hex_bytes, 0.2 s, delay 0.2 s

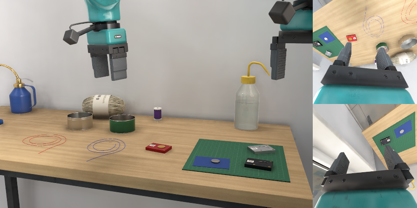R 252 65 526, 0 100 0, -76 0 65, 94. L -113 89 774, 6 100 4, -66 1 75, 65. Camera 289, 0 21 98, 100 1 0

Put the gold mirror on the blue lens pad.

7FF80080080080080000069C7289798077AA8AFB5A
